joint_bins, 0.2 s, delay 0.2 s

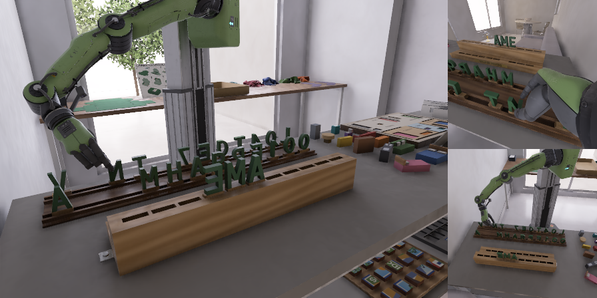R joints -45 64 27 66 105, 117 -670 70, 25 43 -86, 86 -51 0, 15, tips 15 26 125, 15 68 126, 7 44 74, -10 40 66. Torso joints 752. Base. Camera 699 -1086 321, -48 82 -32, 87 50 -3

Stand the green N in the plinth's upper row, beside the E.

128 128 128 128 128 4 129 130 128 129 124 128 128 128 128 128 128 128 128 128 128 128
